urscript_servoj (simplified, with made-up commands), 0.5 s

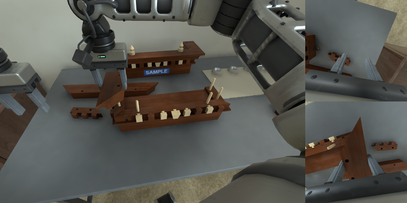R joints 104 21 -94 90 -77 91 -93, 450 -48 971, -1 0 -100, 32 95 0, 59. L joints 101 41 -92 99 -82 95 -137, 452 170 963, 0 2 -100, 27 96 2, 52. Torso joints 351. Base. Head -24 46. Camera 114 -32 1225, 64 -28 -72, -41 -91 0
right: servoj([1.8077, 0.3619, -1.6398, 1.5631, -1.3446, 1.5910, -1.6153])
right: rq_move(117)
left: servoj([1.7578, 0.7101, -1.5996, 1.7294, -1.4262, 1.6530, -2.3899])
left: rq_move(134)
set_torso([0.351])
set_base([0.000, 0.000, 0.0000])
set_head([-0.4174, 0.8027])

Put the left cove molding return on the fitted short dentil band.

right: servoj([1.8052, 0.3268, -1.6530, 1.5529, -1.3458, 1.5667, -1.6536])
right: rq_move(141)
left: servoj([1.7578, 0.7101, -1.6006, 1.7294, -1.4274, 1.6535, -2.3889])
set_base([0.000, 0.000, -0.0001])
set_head([-0.4158, 0.8027])
